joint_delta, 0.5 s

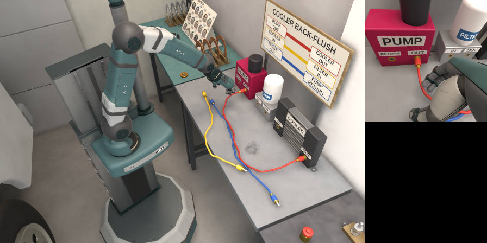R joints -85 16 118 17 57, 71 523 857, -49 15 -86, 73 62 -31, 46, tips 15 17 124, 21 77 125, 4 77 125. Torso joints 482. Base. Camera 832 -183 1696, -60 37 -71, 60 79 -10

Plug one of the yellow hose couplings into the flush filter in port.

R470476554414323499t500500500i500500500m500500500
